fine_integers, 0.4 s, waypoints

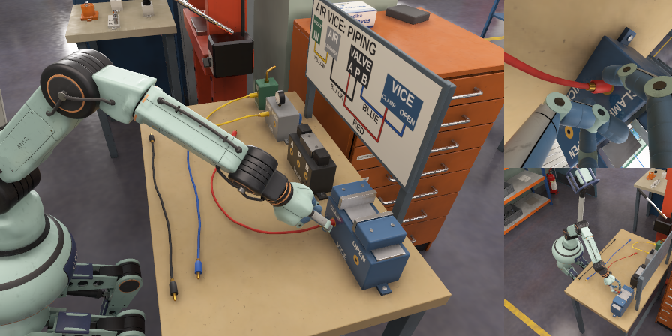R 650 -258 57, 62 1 -79, 79 1 62, 36, tips 0 28 102, 22 12 146, -22 12 146. Base. Camera 342 -771 711, 22 73 -64, 96 -28 1
64998,-25808,5704,18264,18531,6411,3589,0,2812,10190,2174,1208,14643,-2168,1212,14616,0,0,0

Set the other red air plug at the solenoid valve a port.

60794,-11484,10337,15510,21645,7516,3483,0,2803,10225,2124,1201,14568,-2105,1180,14590,-15,1,-1
